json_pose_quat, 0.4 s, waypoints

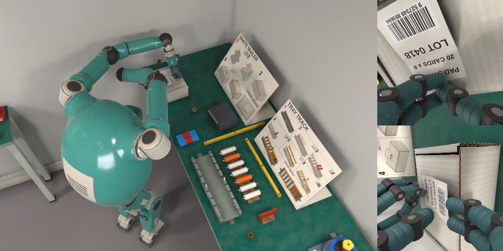R 502 134 123, 72 -39 -57, -49 29 -82, 13, tips 0 -15 146, 12 14 147, -12 15 146. L 599 83 103, -2 -31 -95, 81 55 -20, 0, tips 0 4 144, 12 -3 145, -12 -3 146. Base. Camera -516 -834 1614, 47 36 -81, 58 -81 -2
{"right": {"position": [0.502, 0.134, 0.123], "rotation": [0.240, -0.446, 0.767, -0.394], "gripper": 0.013, "thumb": [0.000, -0.015, 0.146], "index": [0.012, 0.014, 0.147], "middle": [-0.012, 0.015, 0.146]}, "left": {"position": [0.599, 0.083, 0.103], "rotation": [0.062, 0.449, 0.879, -0.147], "gripper": 0.000, "thumb": [0.000, 0.004, 0.144], "index": [0.012, -0.003, 0.145], "middle": [-0.012, -0.003, 0.146]}, "base": [0.000, 0.000, 0.000]}

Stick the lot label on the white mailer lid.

{"right": {"position": [0.493, 0.140, 0.127], "middle": [-0.012, 0.014, 0.146]}, "left": {"position": [0.600, 0.084, 0.099], "rotation": [0.062, 0.449, 0.880, -0.146], "thumb": [0.000, 0.000, 0.142], "index": [0.012, 0.001, 0.144], "middle": [-0.012, 0.002, 0.143]}}
